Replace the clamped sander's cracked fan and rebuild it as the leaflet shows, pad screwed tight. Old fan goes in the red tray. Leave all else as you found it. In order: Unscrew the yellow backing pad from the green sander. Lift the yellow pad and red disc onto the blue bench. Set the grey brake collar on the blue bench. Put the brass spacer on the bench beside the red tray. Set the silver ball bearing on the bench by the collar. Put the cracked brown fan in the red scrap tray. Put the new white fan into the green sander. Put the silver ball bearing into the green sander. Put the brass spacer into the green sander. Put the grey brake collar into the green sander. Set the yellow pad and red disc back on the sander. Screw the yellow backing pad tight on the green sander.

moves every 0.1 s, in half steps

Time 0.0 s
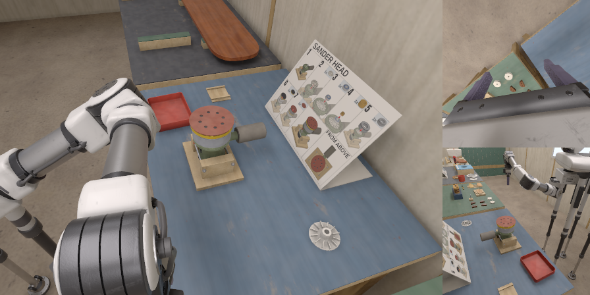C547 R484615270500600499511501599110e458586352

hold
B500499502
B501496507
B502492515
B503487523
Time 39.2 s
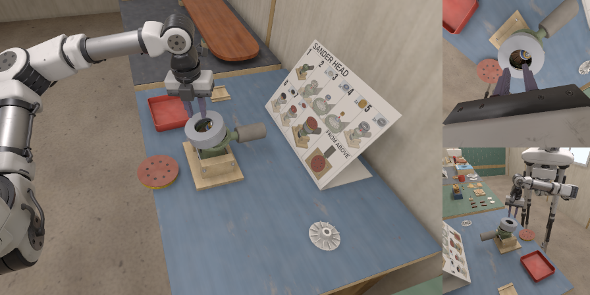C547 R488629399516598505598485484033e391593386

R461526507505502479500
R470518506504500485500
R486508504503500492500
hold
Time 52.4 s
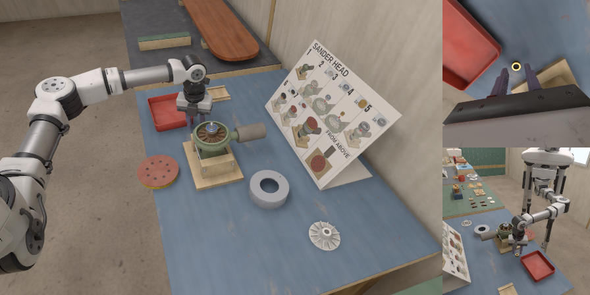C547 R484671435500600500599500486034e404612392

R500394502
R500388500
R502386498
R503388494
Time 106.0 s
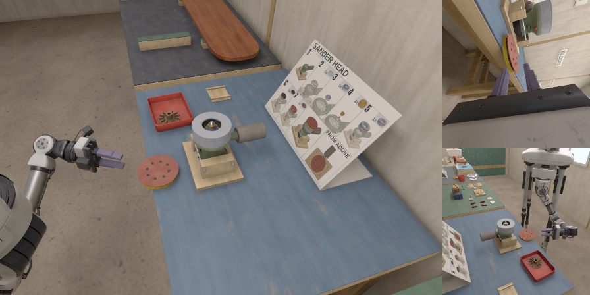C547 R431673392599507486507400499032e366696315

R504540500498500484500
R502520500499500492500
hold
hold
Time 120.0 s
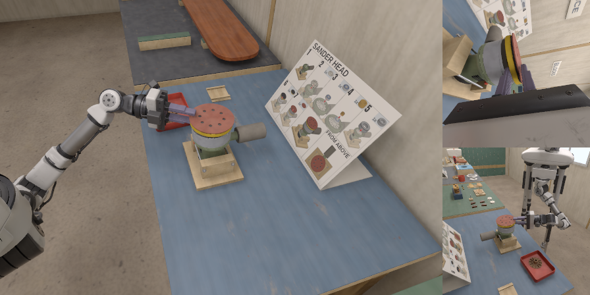C547 R487633403599509486509400499021e369674361

R457498507500500502500
R461492507501500506479
R476480503502500516500
R492470499503500526500
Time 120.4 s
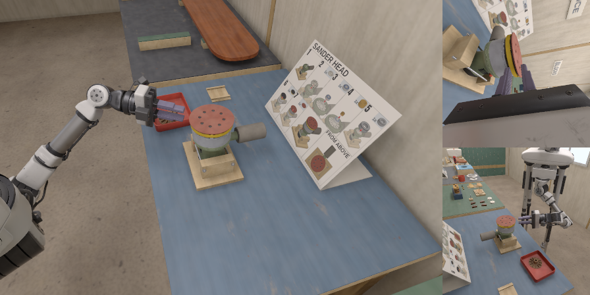C547 R479631404598514486514401498019e364670360

R503462496504500532500
R511462495504500536500
R517472494507498537500
R519486494509496539500
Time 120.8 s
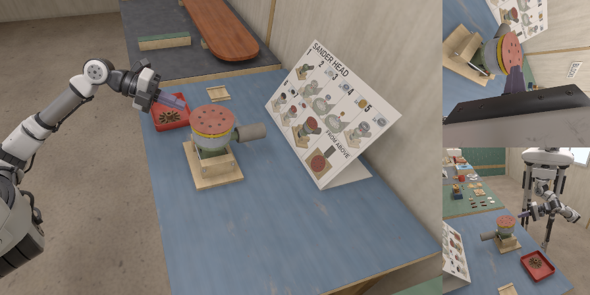C547 R481624403591538487538408494000e361648371

R523494491511494539500
R527498489511494537500
R533500486511496537500e533404536
R534500486511496537500
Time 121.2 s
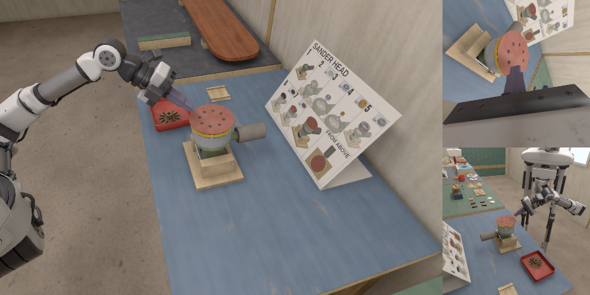C547 R487623400578563494562422490000e364627378

R534500486511494537500
R533498486511494537500
R533498486511494537500
R533498488511494537500
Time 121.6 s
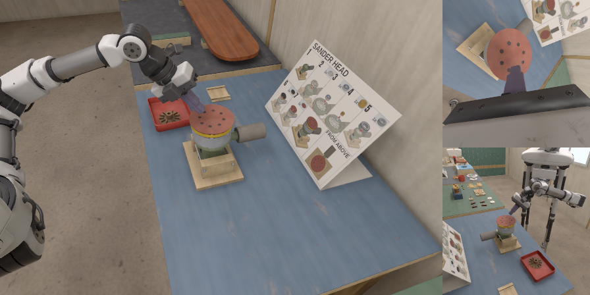C547 R494623397558581502581443487000e375606384

R531498488511496537500
R529496488508496533500
R523496489507496527500
R515498492506496519500
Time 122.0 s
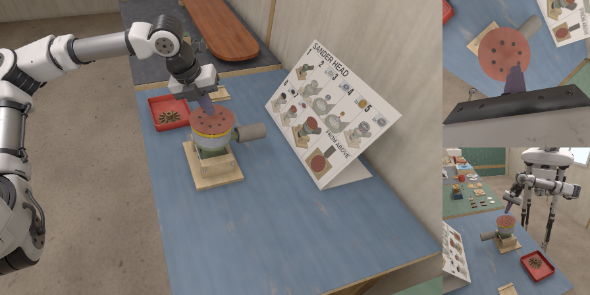C547 R500622395537592509592464487000e390590385

R508498497
hold
R500500500
hold
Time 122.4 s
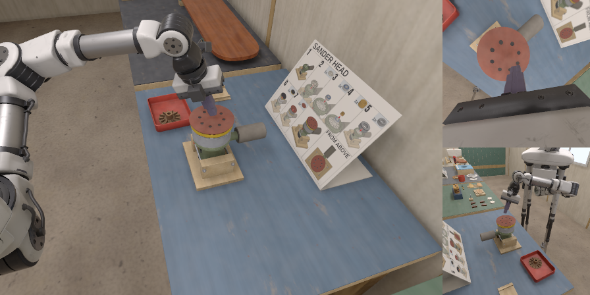C547 R501622394533594511594468487000e393588384

hold
hold
R508508515
R518516530
R528526545
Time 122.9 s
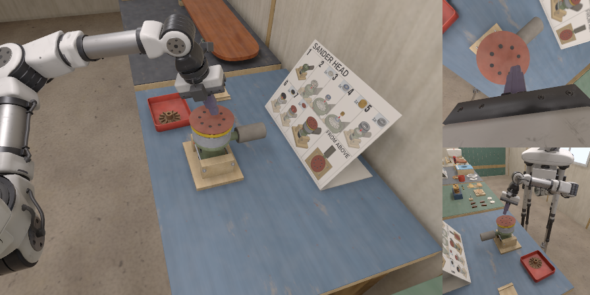C547 R502624397533594511594468487000e395589385

R529528553
R526528547
R518526534
R510526519
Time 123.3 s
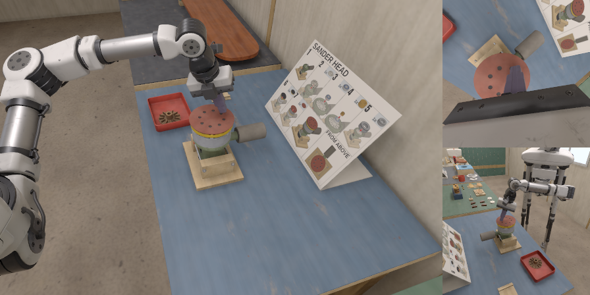C547 R508630406533594511594468487000e400592387

R507522507
R509516489500502502500
R510510468
R497510444
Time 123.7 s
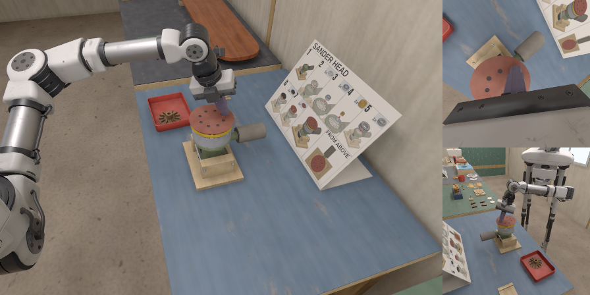C547 R509632405533594511594469486000e401593388

R471510431
R439512451e440504491
R422512486e428512489
R431512531e440518491
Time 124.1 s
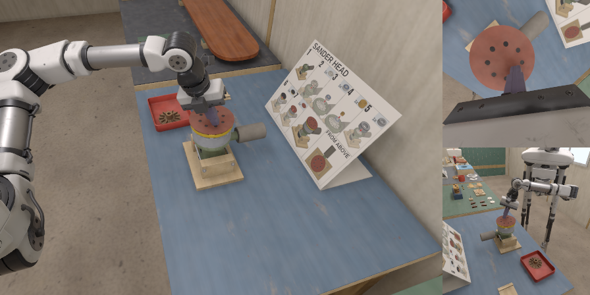C547 R500631395534593511594468486000e391592386

R453512562
R496512577
R535512570
R565512536
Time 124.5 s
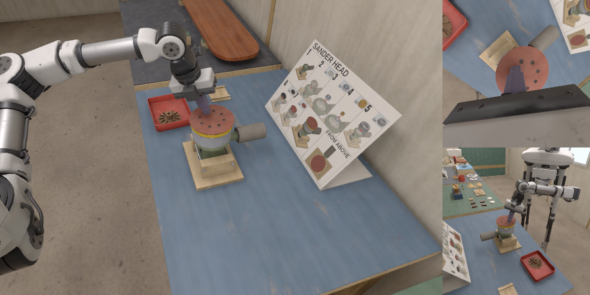C547 R497632408533594510594469486000e391595387

R576512497
R559512456
R530512430
R485512427
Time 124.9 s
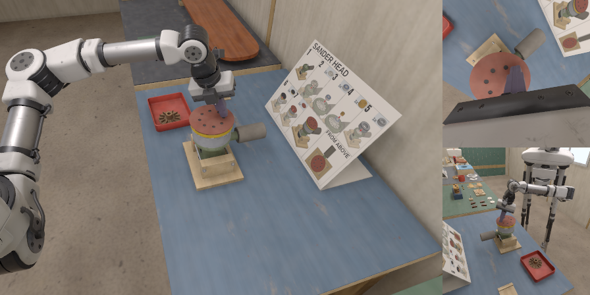C547 R509632403533594511594469486000e400593388

R448512442
R429512483
R428512523
R455512558
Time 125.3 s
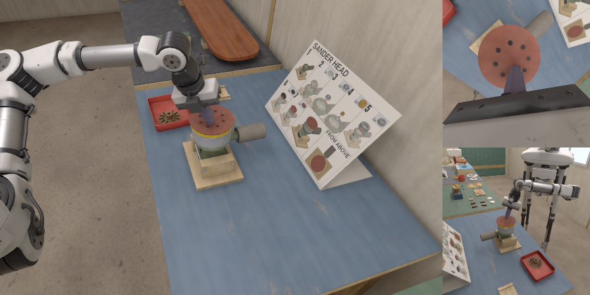C547 R497632397534594511594468486000e389593385

R490512578
R533512568
R564512542e569508520
R574512497
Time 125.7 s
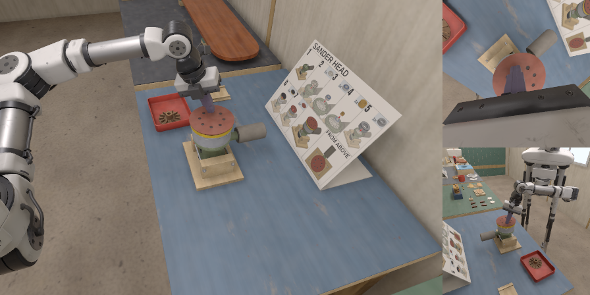C547 R501632409532594510594469486000e395595387

R566512460
R530512432
R491512425
R451512446
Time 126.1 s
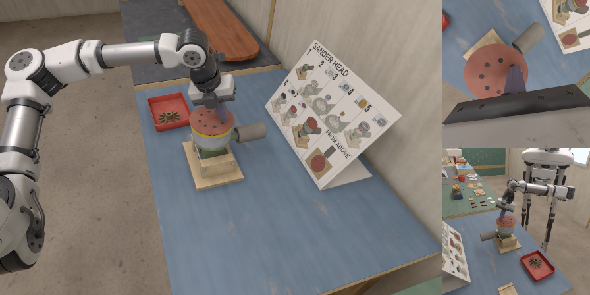C547 R508632399533594511594469486000e399592388

R427512477
R428512521
R449512557
R489512576
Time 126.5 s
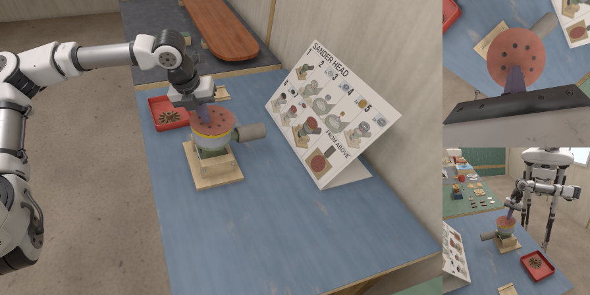C547 R495632400533594510594468486000e387594385

R529512573
R562512541
R575512505
R564512462
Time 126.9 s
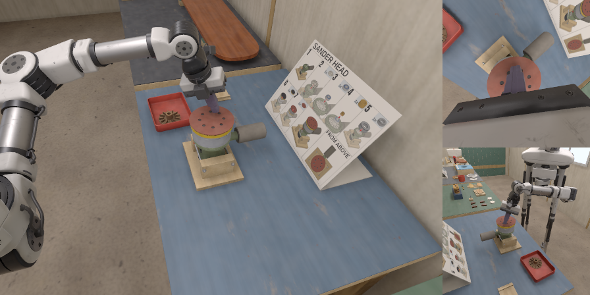C547 R504632409532594510594469486000e398594388

R536512433
R493512424e481498496
R454512437e451504492
R431512476e432510488
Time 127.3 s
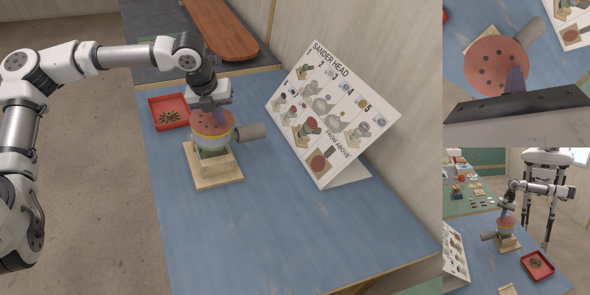C547 R505632396533594512594468486000e396593387

R427512511e432516488
R448512521
hold
hold
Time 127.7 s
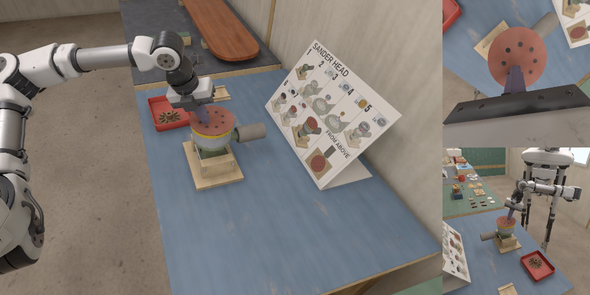C547 R496633398534593511594468486000e387595385

hold
R492510535
R495512569
R528514581
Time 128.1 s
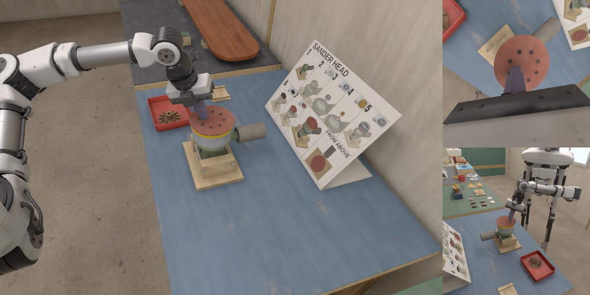C547 R495632404533594510594468486000e387596386

R565514556
R586514507
R582512464
R545514422
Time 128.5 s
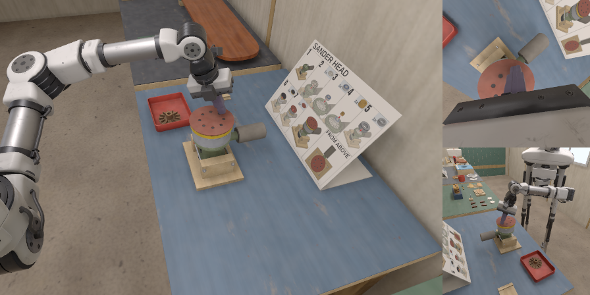C547 R509633407532594510594469486000e402594389

R500512405
R446514424
R410514461
R404514520e409526485
